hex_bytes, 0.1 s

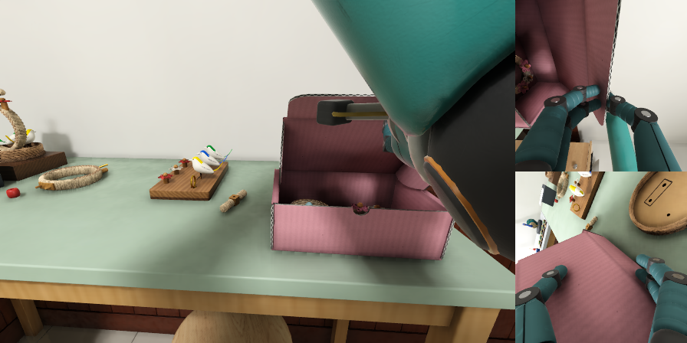R 165 117 417, -77 64 1, 57 68 47, 100, tips 0 -59 145, 12 58 147, -12 59 146. L 166 15 281, 34 0 94, 1 -100 0, 0, tips 0 9 145, 12 -9 146, -12 -6 146. Base. Head 5 19. Camera 223, 0 32 95, 100 0 0

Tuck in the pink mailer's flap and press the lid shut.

8008008008008008003548008008008008008008008008007F87C27E56E87FF847FFF800800800800800800800800800800800800800800
